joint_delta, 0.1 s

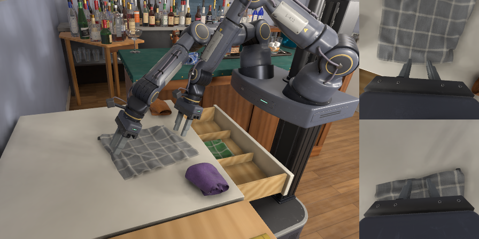R joints -9 92 14 34 -61 37 41, 755 0 812, 52 3 -85, 7 -100 0, 38. L joints -43 73 -20 94 -47 17 90, 500 -20 814, 35 7 -93, 21 -98 0, 39. Torso joints 584. Base. Camera 837 680 1301, -37 -79 -49, -91 41 4

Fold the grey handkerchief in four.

R507516512473504489460500 L423552416503498440577500 B500500500
